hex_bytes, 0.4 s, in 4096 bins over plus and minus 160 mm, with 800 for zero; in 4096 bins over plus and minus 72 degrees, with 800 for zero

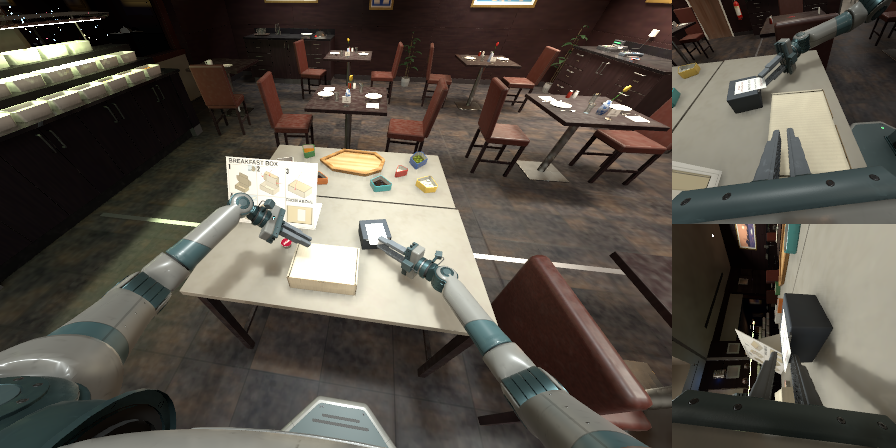R 181 696 566, -68 15 72, 1 98 -18, 25. L -105 636 523, 77 64 -4, -4 0 -100, 12. Base. Camera 1578, 0 72 69, 100 0 0

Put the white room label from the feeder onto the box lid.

7FE7FE807800800800FF1800800800800800800E78800800800
